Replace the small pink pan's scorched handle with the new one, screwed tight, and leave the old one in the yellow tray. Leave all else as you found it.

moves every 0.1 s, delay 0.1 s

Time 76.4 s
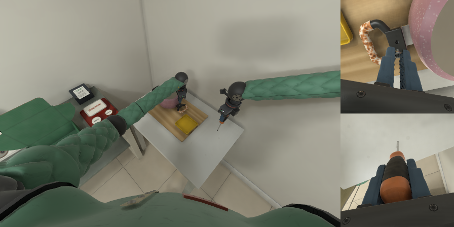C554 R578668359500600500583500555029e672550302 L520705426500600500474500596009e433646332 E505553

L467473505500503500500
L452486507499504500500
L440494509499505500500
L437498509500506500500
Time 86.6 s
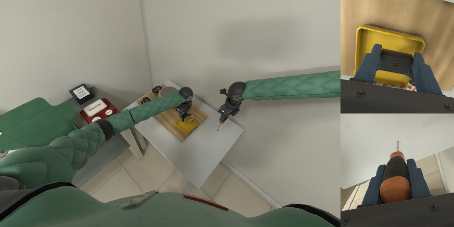C554 R578668359500600500583500555029e672550303 L526709395499600502572499569045e418647329 E505553

L501509493
hold
L499500499
hold
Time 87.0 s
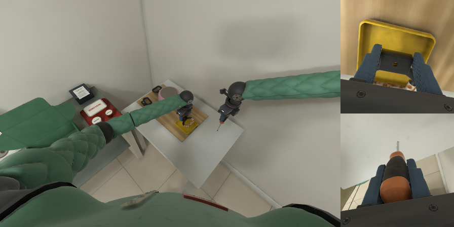C554 R578668359500600500583500555029e672550303 L526713392500600500572500569045e418650326 E505553

hold
L500504498
L501511497
L501517497
L501520498
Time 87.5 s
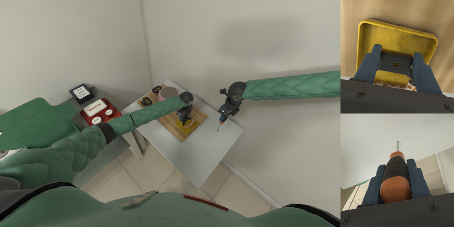C554 R578668359500600500583500555029e672550303 L527714391500600500572500569045e418650326 E505553

L500516499
L499508499
L498502499
hold
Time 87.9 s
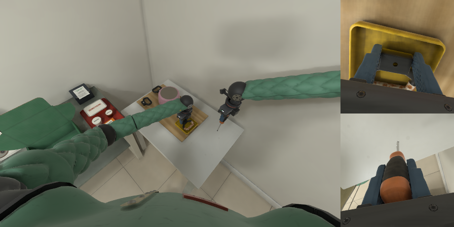C554 R578668359500600500583500555029e672550303 L527722391500600500572500569045e420652324 E505553

hold
hold
L500499499500500500514
L500499499500500500511
hold
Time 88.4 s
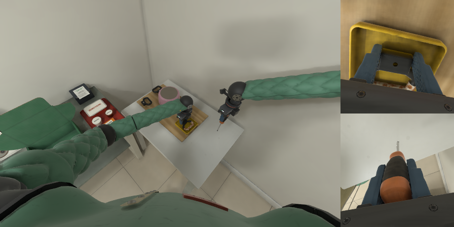C554 R578668359500600500583500555029e672550303 L527723391500600500572500569045e420652324 E505553

hold
L499497499
L499494499
L498490500500501500504
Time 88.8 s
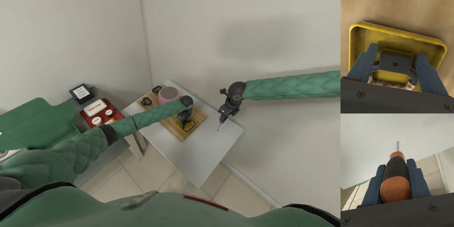C554 R578668359500600500583500555029e672550303 L527723391500600500572500569056e420652324 E505553

L495481502500503500500
L489474505500506500500
L476474512500513500500
L464478518500521499500
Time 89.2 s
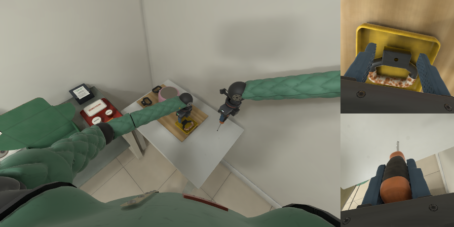C554 R578668359500600500583500555029e672550303 L525716392499600500576500566060e417649326 E505553

L453484524500527500500
L448488527500530500500
L447491528499531500500
L446491529499531500500
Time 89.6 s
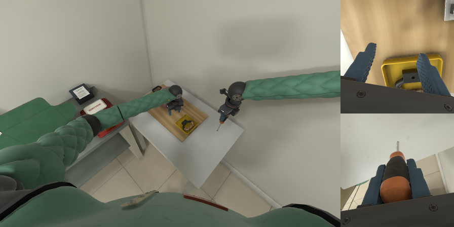C554 R578668359500600500583500555029e672550303 L507709402500600501594500533060e402639331 E505553

L447490528500531500500
L446490527500531500500
L445490529500532500500
L446490529500532500500
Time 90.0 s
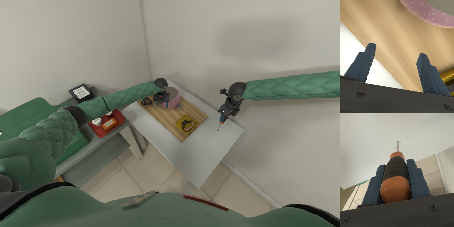C554 R578668359500600500583500555029e673550302 L488706413500600500600500493060e388628335 E505553

L447490528500531500500
L448490527500530500500
L448491526500530500500
L453491524500528500500
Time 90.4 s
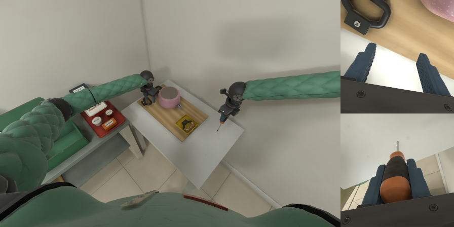C554 R579668359500600500583500555029e673550302 L463702428500600500583500444060e378617336 E505553

L465493518500521499500
L477495511500513500500
L490497504501506500500
hold
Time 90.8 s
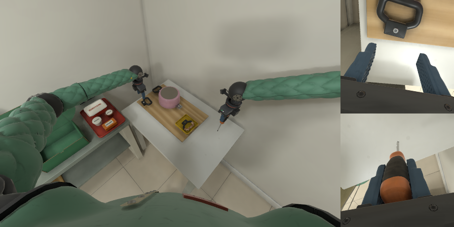C554 R579668359500600500583500555029e673550302 L447700436500600500561500421060e374612337 E505553

hold
L500499499500500500500
hold
hold
hold
